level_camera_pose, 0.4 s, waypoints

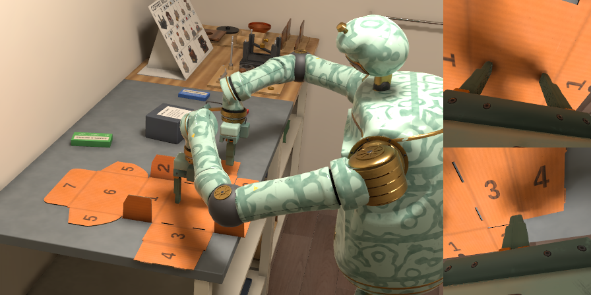R 69 874 1790, -1 100 -4, 21 4 98, 0. L -18 906 1614, 0 100 1, 98 0 -22, 83. Base. Camera 1781, 2 42 91, 100 -5 0
R517718697499600496521504598000 L496727654500600501598500478083 B500500500

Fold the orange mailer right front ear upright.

R530726699501600500521499598000 L496729654500600501598501478084
